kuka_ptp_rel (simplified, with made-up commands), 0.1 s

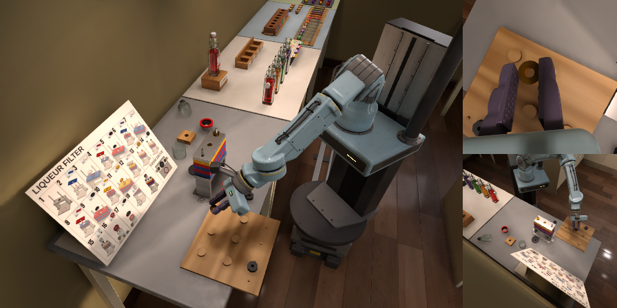R joints -32 55 -26 76 -45 16 -108, 796 160 997, 75 -20 -63, -25 -97 1, 21. Torso joints 559. Base. Camera 1024 636 1689, -37 -62 -69, -87 50 1

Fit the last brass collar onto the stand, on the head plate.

PTP_REL {A1 -0.44, A2 -2.18, A3 -1.58, A4 2.84, A5 -0.08, A6 0.06, A7 1.24}
GRIP(16.0)
